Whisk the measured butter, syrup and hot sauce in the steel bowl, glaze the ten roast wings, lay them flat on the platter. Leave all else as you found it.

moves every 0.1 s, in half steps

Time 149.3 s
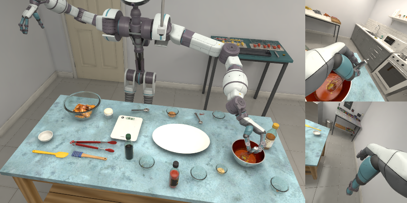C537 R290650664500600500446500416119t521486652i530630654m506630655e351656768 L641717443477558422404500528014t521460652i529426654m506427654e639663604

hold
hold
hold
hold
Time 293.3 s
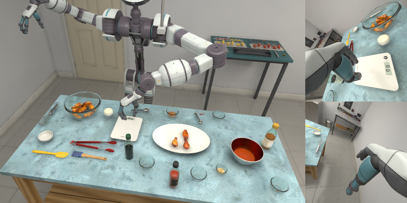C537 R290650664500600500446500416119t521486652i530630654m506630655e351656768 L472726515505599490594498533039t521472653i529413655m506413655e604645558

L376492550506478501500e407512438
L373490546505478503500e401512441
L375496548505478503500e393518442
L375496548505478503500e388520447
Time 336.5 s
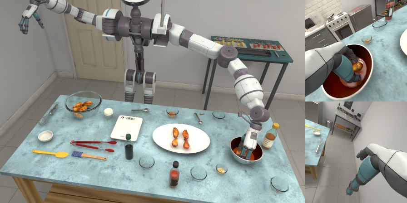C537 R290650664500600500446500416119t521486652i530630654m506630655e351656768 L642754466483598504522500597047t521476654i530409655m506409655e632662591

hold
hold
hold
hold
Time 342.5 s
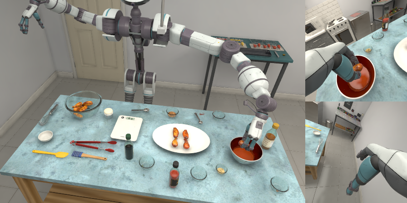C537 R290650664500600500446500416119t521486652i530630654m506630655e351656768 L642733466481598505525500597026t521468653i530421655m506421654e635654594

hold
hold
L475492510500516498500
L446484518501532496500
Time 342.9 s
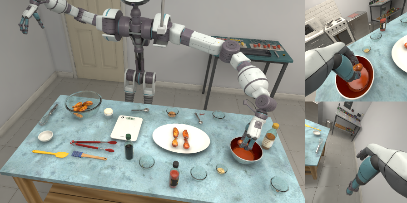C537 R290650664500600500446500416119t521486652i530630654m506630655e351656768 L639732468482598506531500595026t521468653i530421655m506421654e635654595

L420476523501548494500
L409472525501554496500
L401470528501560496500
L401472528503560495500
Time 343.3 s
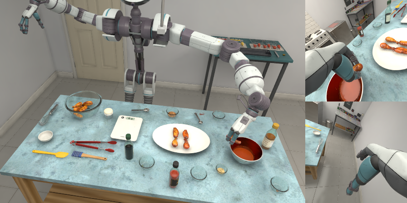C537 R289650664500600500446500416119t521486652i530630654m506630655e351656768 L621727473490599511564497577026t521468653i530421655m506421654e635653594

L401480530503560494500
L401492530501560496500e484496474
L401510530499560496500
L403526530499560496500
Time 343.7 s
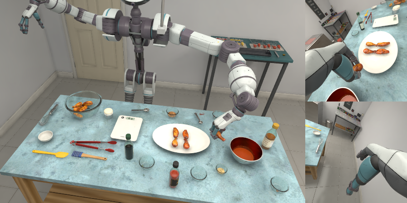C537 R290650664500600500446500416119t521486652i530630654m506630655e351656768 L602726479500599513589494545026t521468653i530421655m506421654e633653590

L407542531499560496500
L409546529499560496500
L413550528497558496500
L419556527497554496500e473516463
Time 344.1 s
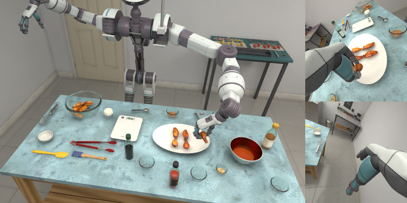C537 R290650664500600500446500416119t521486652i530630654m506630655e351656768 L585736485509599509599491506026t521468653i530421655m506421654e628657584

L440558520500540498500
L460560514500526498500
L481556507500512500500
L490552503500506500500
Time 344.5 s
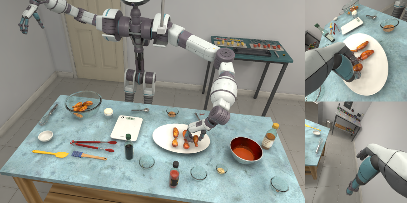C537 R289650664500600500446500416119t521486652i530630654m506630655e351656768 L577748487511599507599490489026t521468653i530421655m506421654e624661579

L498532502
L498512500
hold
L500500500
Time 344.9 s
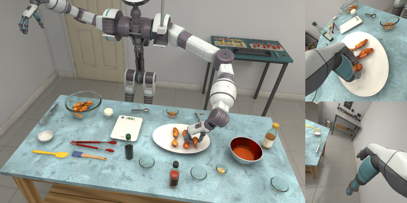C537 R289650664500600500446500416119t521486652i530630654m506630655e351656768 L577751487511599507599490489026t521468653i530421655m506421654e623663578

hold
hold
hold
hold
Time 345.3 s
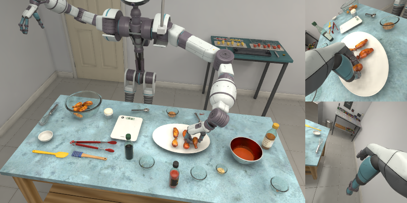C537 R290650664500600500446500416119t521486652i530630654m506630655e351656768 L577751487511599507599490489026t521468653i530421655m506421654e623663578

L500506500
L500512500
L500518500
L500516500
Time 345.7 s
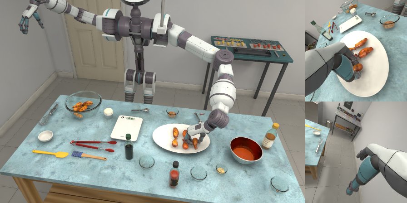C537 R289650664500600500446500416119t521486652i530630654m506630655e351656768 L577753487511599507599490489026t522468653i530421655m506421654e623664578

L500510500
hold
hold
hold
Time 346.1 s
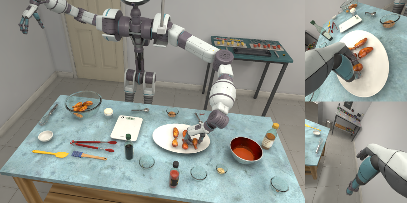C537 R289650664500600500446500416119t521486652i530630654m506630655e351656768 L577753487511599507599490489026t522468653i530421655m506421654e622664578

Lt500492499i500506499
Lt500497500i500502500m500501500
Lt500501500i500499500m500499500
hold
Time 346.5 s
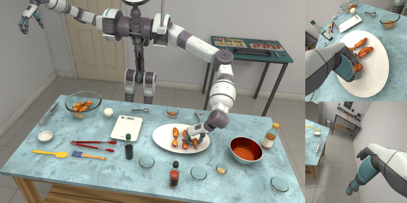C537 R289651664500600500446500416119t521486652i530630654m506630655e351656768 L577753487511599507599490489029t522470654i530420655m506421654e622664578

Li500499500m500498500
Lt500500499i500499500
Lt500502500i500497500m500496500
Lt500504499i500495499m500495500
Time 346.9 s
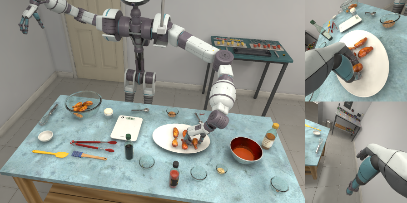C537 R290650664500600500446500416119t521486652i530630654m506630655e351656768 L577754487511599507599490489033t521471653i530418655m506418654e622664578

Lt500504500m500495500
Lt500501500
Li500500501
hold
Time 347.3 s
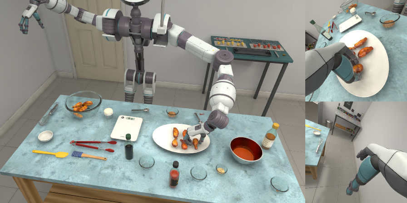C537 R290650664500600500446500416119t521486652i530630654m506630655e351656768 L577754487511599507599490489039t521474653i530415655m506415654e622664578

L500496500i500501500
L498472498
L492444499m500501500e509474505
L477428505500504500500t500499500i500499500e511468507
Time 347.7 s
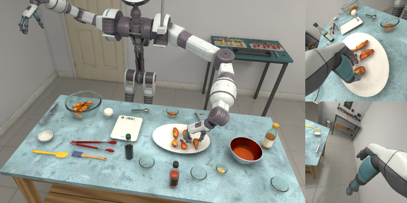C537 R290650664500600500446500416119t521486652i530630654m506630655e351656768 L576747487511599507599489489038t521473653i530415655m506415654e623662579

L456434516500506502500t500497500i500498500m500500501e509474505
L424452531503512504500e502486502
L399464540503514504500e497492496
L382476549503518504500e490498487
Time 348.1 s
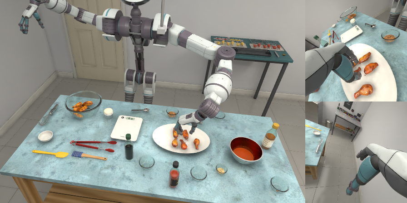C537 R290650664500600500446500416119t521486652i530630654m506630655e351656768 L560737494510599506598491480036t522470653i530414655m506414655e624658579

L378480551503518506500e488500486
L378476551501518506500e483502480
L378476553503518506500i500501500e478504475
L376478554503518506500e473504469
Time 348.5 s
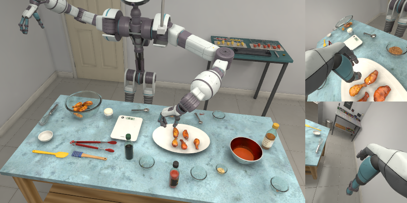C537 R290650664500600500446500416119t521486652i530630654m506630655e351656768 L535733504509599506594494468036t522470653i530414655m506414655e621658575

L378478551503518508500e467504466
L378478549503518506500e462506463
L378480551503518506500e456508458
L376484554503518506500e449510453
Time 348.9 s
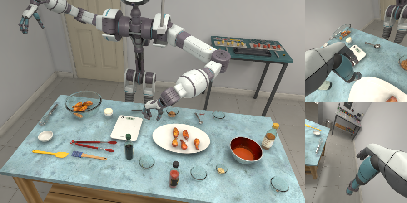C537 R290651664500600500446500416119t521486652i530630654m506630655e351656768 L510729515506600507590497456036t522470653i530414655m506414655e614659568

L376482552503518506500e445508453
L376482552503518506500e436510450
L378488551503518506500e430512449
L378490551503518506500e424514448
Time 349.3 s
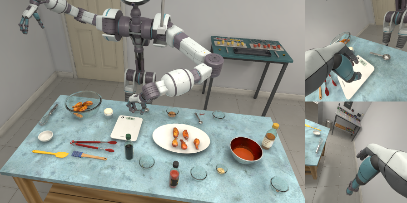C537 R290650664500600500446500416119t521486652i530630654m506630655e351656768 L485726525504600507583501445036t522470653i530415655m506414655e601661557

L378492551505518505500e418514449
L376494554505518505500e410516448
L376496552505518505500e404516451
L376498552503518504500e397516456
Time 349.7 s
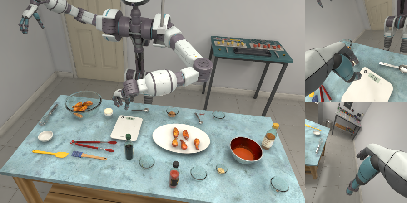C537 R290650664500600500446500416119t521486652i530630654m506630655e351656768 L460725536503599510576505435036t522470653i530415655m506414655e583664547

L376496552503518504500e391514461
L376496552503518504500e388514463
L376500554505518505500e384518468
L376500552505518505500e381518474
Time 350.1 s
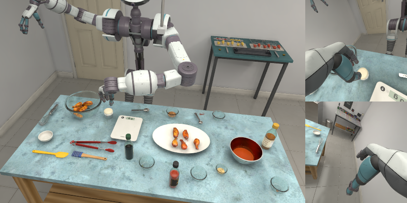C537 R289651664500600500446500416119t521486652i530630654m506630655e351656768 L435724546502599512566508426036t522470653i530415655m506414655e560667539

L376496550503518506500e376512481
L376498552503518504500e373512487
L376498554503518504500e370514494
L376496552503516504500e369512502
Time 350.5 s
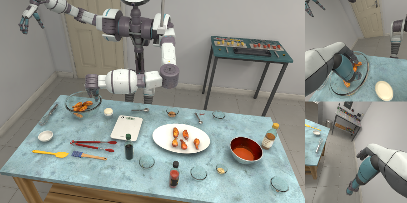C537 R290650664500600500446500416119t521486652i530630654m506630655e351656768 L410724557502599514556511418036t522470653i530415655m506414655e534669536

L376496552503516506500e368510510
L380498549503516506500e371508516
L388498548503516504500e376506521
L409498539501514504500e398504522
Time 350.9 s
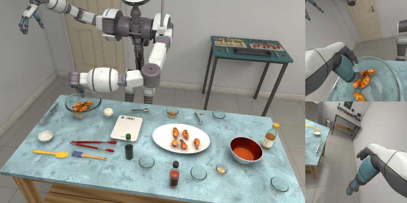C537 R289650664500600500446500416119t521486652i530630654m506630655e351656768 L386723567501599517546514412035t522470653i530415655m506414655e507671539

L433496528501510504500e426502520
L465498513
hold
hold
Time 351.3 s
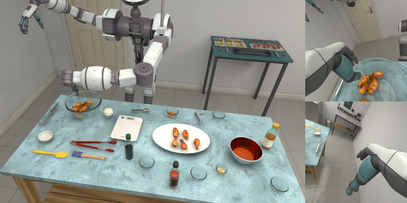C537 R289650664500600500446500416119t521486652i530630654m506630655e351656768 L379723570501599517543515411035t522470653i530415655m506414655e497671542

hold
L500500500
L500502498500492502500t500503500i500496500m500496500
L499504494500476502500t500507500i500493500m500493500
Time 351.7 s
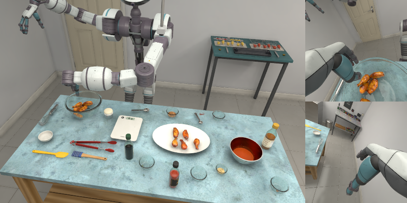C537 R289651664500600500446500416119t521486652i530630654m506630655e351656768 L379723569499599517546515413039t521472653i530413655m506412655e498671542

L502506486499460504500t500510500i500490500m500490500
L503508481499448506500t500511500i500489500m500489500e576502481
L503510481499440508500t500510500i500490500m500490500e584496480
L501510482501438510500e582490482
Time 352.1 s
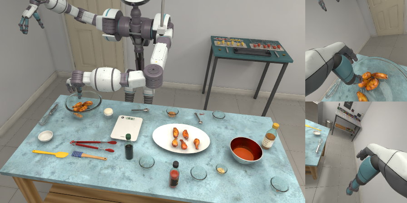C537 R290650664500600500446500416119t521486652i530630654m506630655e351656768 L379725566490598514574517435064t521484653i530400655m506399655e511672539

L499510482499440510500
L499510482499440508500
L506518485499444508500
L521530489499452508500
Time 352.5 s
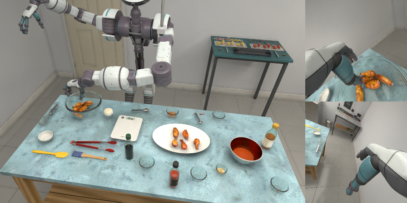C537 R289650664500600500446500416119t521486652i530630654m506630655e351656768 L379728562480598508592521468068t521486653i530398655m506398655e523666536

L525546494499466506500e540482494
L520558499e522506501
L506560503500496502500e503526506
L496556503e493532507
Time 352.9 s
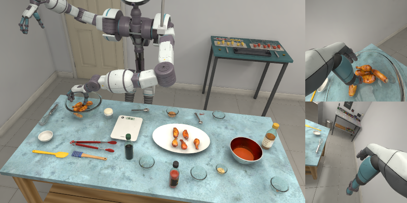C537 R290650664500600500446500416119t521486652i530630654m506630655e351656768 L382739561477597505595523479068t521486653i530398655m506398655e528666536

L490546503e489528506
L490542503e487526506
L492536503500500498500e486518504
L496528501499500494500m500497500
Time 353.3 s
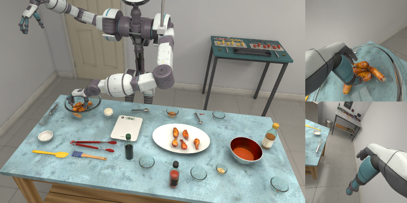C537 R290650664500600500446500416119t521486652i530630654m506630655e351656768 L381746562477597505595523479066t521486653i530398655m506400654e526671537

L498520500
Lm500496500
L498506500499500496500m500495500
hold
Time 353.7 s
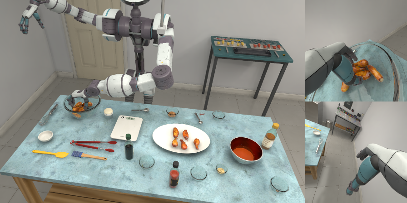C537 R290650664500600500446500416119t521486652i530630654m506630655e351656768 L381748562479598505595521479067t521486653i530398655m506400654e525671537

Lm500495501
Lm500495501
L498502500m500495501
L500506500499500496500
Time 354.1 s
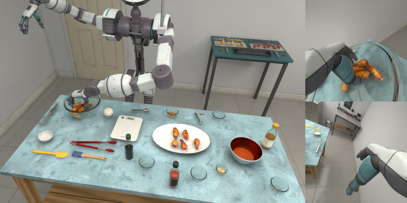C537 R290650664500600500446500416119t521486652i530630654m506630655e351656768 L381748562480598505595521479068t521486653i530398655m506398654e525671537

L502510500497500492500
L504512499497500490500
L502510500499502490500
L502508500
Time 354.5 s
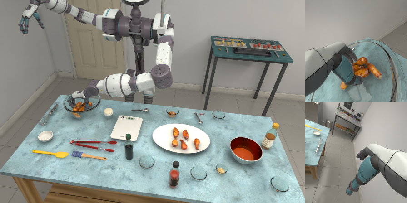C537 R290650664500600500446500416119t521486652i530630654m506630655e351656768 L382750561484599503596516478069t521486653i530398655m506397655e523670537

hold
L498504502500500498500
L498502502
Lm499498500
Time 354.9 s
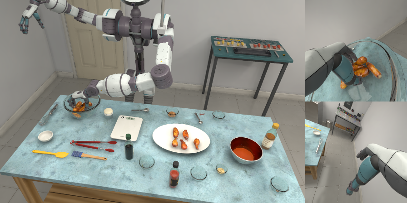C537 R290650664500600500446500416119t521486652i530630654m506630655e351656768 L382750561484599503596516478069t521486653i530398655m506396655e523670537

Lm499499500
L500504500499500494500
L508508497496500486500m500499500
L514508498495500478500
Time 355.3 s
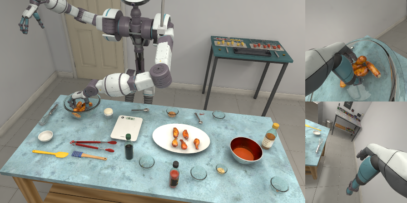C537 R290650664500600500446500416119t521486652i530630654m506630655e351656768 L383752561490599502597510478069t521486653i530398655m505396655e522669537

L518504499495500477500m500501500
L521498503495500477500i499501500m500502500
L523496507495502478500
L524496511496502482500m501502500e483466496
